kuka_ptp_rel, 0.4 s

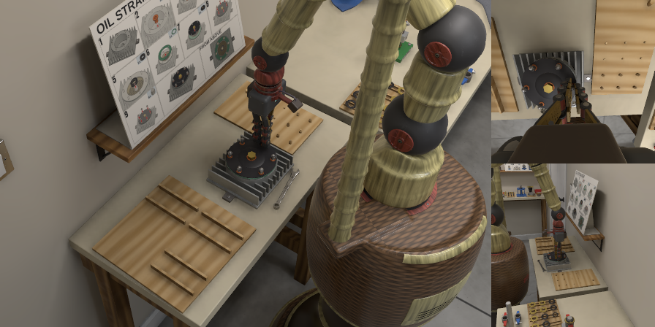R joints -25 -4 46 117 -1 21 -2, 354 152 88, 0 0 -100, 46 -89 0, 6. Torso joints 262. Camera -601 755 1329, 56 -32 -77, -47 -88 3

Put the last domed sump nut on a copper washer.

PTP_REL {A1 0.17, A2 0.01, A3 0.05, A4 0.02, A5 0.07, A6 -0.10, A7 -0.22}
GRIP(20.9)
